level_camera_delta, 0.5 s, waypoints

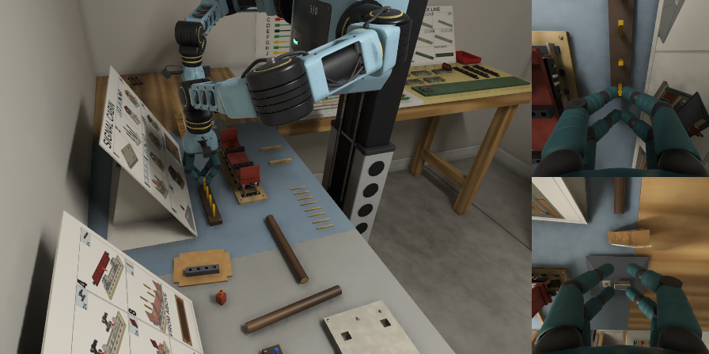R -204 488 1072, 1 100 0, -37 0 93, 15, tips 19 -16 131, 19 16 131, -19 15 131, -19 -16 131. L -141 546 767, 1 100 -4, -94 -1 -33, 1, tips 19 8 131, 19 -9 131, -19 -5 131, -19 7 130. Base. Camera 588, 3 58 82, 100 -4 0

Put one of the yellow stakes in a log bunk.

R500500500500500500501i500500500m500500500r500500500 L512459518501500500499t500495498i500508496m500507497r500494497 B500500500
